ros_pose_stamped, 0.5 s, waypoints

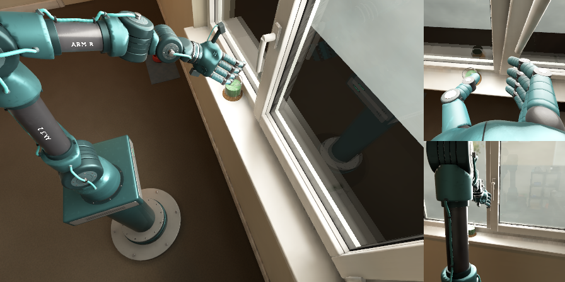R 597 105 324, 81 8 -58, 10 -99 0, 53, tips 0 -39 145, 35 32 147, 12 32 147, -12 32 147, -35 32 147. Camera 352 -447 851, 15 48 -86, 95 -32 -1
pose: {position: {x: 0.5968, y: 0.1052, z: 0.3240}, orientation: {x: -0.888, y: -0.046, z: -0.457, w: 0.022}}
gripper: {position: 0.0526}
thumb: {thumb_x: 0.0000, thumb_y: -0.0387, thumb_z: 0.1449}
index: {index_x: 0.0345, index_y: 0.0317, index_z: 0.1468}
middle: {middle_x: 0.0115, middle_y: 0.0322, middle_z: 0.1472}
ring: {ring_x: -0.0115, ring_y: 0.0322, ring_z: 0.1471}
little: {little_x: -0.0345, little_y: 0.0318, little_z: 0.1468}

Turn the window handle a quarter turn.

pose: {position: {x: 0.5986, y: 0.0504, z: 0.3800}, orientation: {x: -0.843, y: -0.037, z: -0.536, w: 0.022}}
gripper: {position: 0.0463}
thumb: {thumb_x: 0.0000, thumb_y: -0.0335, thumb_z: 0.1447}
index: {index_x: 0.0345, index_y: 0.0307, index_z: 0.1468}
middle: {middle_x: 0.0115, middle_y: 0.0312, middle_z: 0.1472}
ring: {ring_x: -0.0115, ring_y: 0.0312, ring_z: 0.1471}
little: {little_x: -0.0345, little_y: 0.0308, little_z: 0.1468}
